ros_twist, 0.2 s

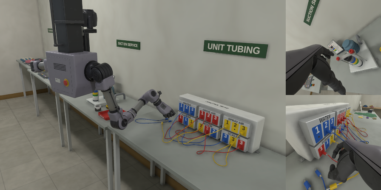R 519 -414 81, 52 3 -85, -9 -99 -9, 9, tips 16 29 109, 22 63 109, 5 44 74, -11 40 66, -27 38 59. L 469 483 299, 9 34 -94, -98 -12 -14, 96, tips 15 12 123, 26 -105 124, 5 -106 125, -16 -106 122, -40 -102 103. Base. Camera -821 -1160 730, 76 57 -31, 60 -80 1

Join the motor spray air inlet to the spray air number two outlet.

right_twist: {linear: {x: -0.031, y: 0.059, z: -0.054}, angular: {x: -0.05, y: 0.17, z: 0.64}}
right_gripper: {position: 0.009}
right_thumb: {thumb_x: 0.000, thumb_y: 0.000, thumb_z: 0.000}
right_index: {index_x: 0.000, index_y: 0.000, index_z: 0.000}
right_middle: {middle_x: 0.000, middle_y: 0.000, middle_z: 0.000}
right_ring: {ring_x: 0.000, ring_y: 0.000, ring_z: 0.000}
right_little: {little_x: 0.000, little_y: 0.000, little_z: 0.000}
left_twist: {linear: {x: 0.000, y: 0.000, z: 0.000}, angular: {x: 0.00, y: 0.00, z: 0.00}}
left_gripper: {position: 0.096}
left_thumb: {thumb_x: 0.000, thumb_y: 0.000, thumb_z: 0.000}
left_index: {index_x: 0.000, index_y: 0.000, index_z: 0.000}
left_middle: {middle_x: 0.000, middle_y: 0.000, middle_z: 0.000}
left_ring: {ring_x: 0.000, ring_y: 0.000, ring_z: 0.000}
left_little: {little_x: 0.000, little_y: 0.000, little_z: 0.000}
cmd_vel: {linear: {x: 0.000, y: 0.000}, angular: {z: 0.00}}
